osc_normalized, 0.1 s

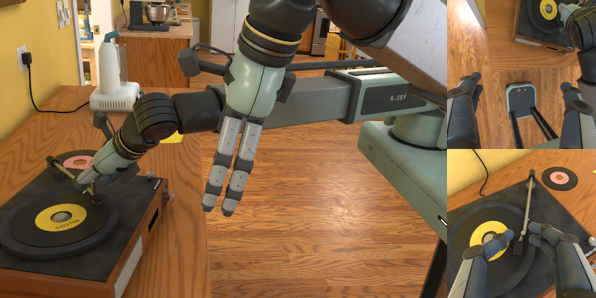R 797 -18 141, 54 -45 -71, -63 -77 0, 24, tips 0 -22 146, 12 20 147, -12 20 147. L 573 236 315, 22 -26 -94, -10 -97 24, 126, tips 0 75 145, 12 -74 147, -12 -74 147. Camera 619 679 532, -9 -90 -42, -100 8 5

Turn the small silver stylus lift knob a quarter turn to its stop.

[-0.016, -0.016, 0.047, 0.004, 0.044, 0.066, 0.53, 0.000, 0.000, 0.000, 0.000, 0.000, 0.000, 0.000, 0.000, 0.000, 0.000, 0.000, 0.000, 0.000, 0.000, 0.000, -1.00, 0.000, 0.000, 0.000, 0.000, 0.000, 0.000, 0.000, 0.000, 0.000]
